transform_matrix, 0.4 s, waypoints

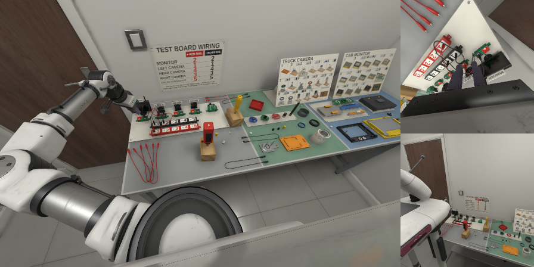R 821 209 167, 27 -15 -95, 51 86 1, 22. Base. Head -11 52. Camera 243 -15 655, 60 -12 -79, -20 -98 0
matrix: -0.819 0.508 0.267 0.821 0.485 0.861 -0.151 0.209 -0.307 0.006 -0.952 0.167; gripper: 0.022
base: 0.000 0.000 0.000
head: -0.199 0.912

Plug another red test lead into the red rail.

matrix: -0.572 0.817 0.068 0.790 0.813 0.576 -0.083 0.212 -0.107 0.008 -0.994 0.168
head: -0.198 0.911
